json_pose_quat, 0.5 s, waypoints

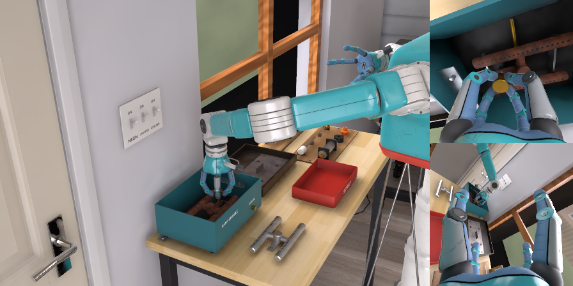R 341 -11 349, 34 94 -7, 94 -33 9, 126, tips 0 -73 123, 72 0 123, 0 72 123, -72 0 123. L 466 451 78, 0 0 -100, -65 76 1, 20, tips 0 16 122, 17 0 122, 0 -18 122, -17 0 122. Base. Camera -396 1367 824, 62 -66 -42, -74 -67 -4
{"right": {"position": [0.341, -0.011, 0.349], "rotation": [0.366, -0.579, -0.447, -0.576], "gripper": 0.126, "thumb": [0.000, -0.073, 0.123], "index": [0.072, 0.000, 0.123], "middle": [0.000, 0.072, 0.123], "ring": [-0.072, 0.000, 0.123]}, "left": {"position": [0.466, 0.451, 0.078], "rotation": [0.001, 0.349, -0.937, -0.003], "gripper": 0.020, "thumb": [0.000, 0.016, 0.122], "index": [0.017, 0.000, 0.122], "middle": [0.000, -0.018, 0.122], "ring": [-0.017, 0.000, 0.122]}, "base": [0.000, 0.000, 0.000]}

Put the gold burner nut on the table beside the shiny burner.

{"left": {"position": [0.466, 0.451, 0.100], "rotation": [0.001, 0.348, -0.937, -0.002], "gripper": 0.005, "thumb": [0.000, -0.016, 0.094], "index": [-0.028, -0.001, 0.075], "middle": [0.000, 0.026, 0.076], "ring": [0.027, -0.001, 0.075]}, "base": [0.001, 0.000, 0.000]}
